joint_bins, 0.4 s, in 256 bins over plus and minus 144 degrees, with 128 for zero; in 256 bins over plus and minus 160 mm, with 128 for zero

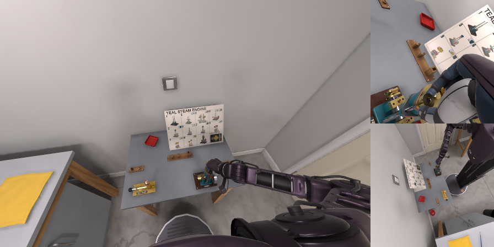R joints 11 66 -59 124 16 -40 43, 334 -182 193, 0 0 -100, 86 51 0, 5, tips 12 27 104, 13 52 105, 5 38 53, -8 35 47, -18 35 43. Torso joints 870. Base. Camera 128 -17 829, 65 -11 -75, -17 -99 0

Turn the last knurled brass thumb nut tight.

133 130 123 126 136 134 117 14 125 117 131 126 138 131 128 128 128 128 128 128 128 128 128 128 128 128 128
